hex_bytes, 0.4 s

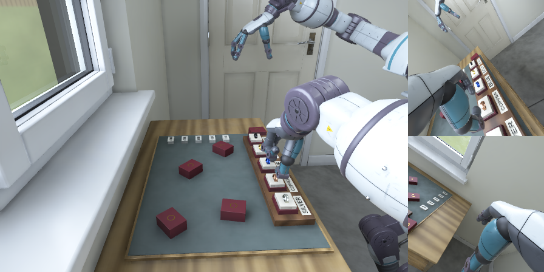R 200 187 1143, 0 100 0, -100 0 -5, 119, tips 21 -14 152, 30 130 154, 6 130 155. L 172 369 569, -16 99 5, 7 6 -100, 19, tips 24 -30 134, 25 -86 135, 9 -54 92. Base. Camera 452, -1 44 90, 100 1 0

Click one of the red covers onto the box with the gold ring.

8008008008008008000008008008008008008008008008007ED7F8773800800800D6E80080080080080080080080180C800800800
